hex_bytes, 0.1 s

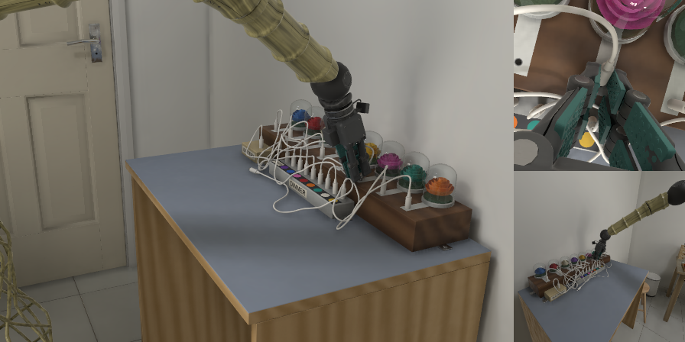R 238 493 1325, 34 93 16, 43 0 -90, 11. Base. Camera 591, 1 35 94, 100 -1 0

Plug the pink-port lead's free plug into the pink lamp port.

7E78067EC7F878A7FEFF0800800800
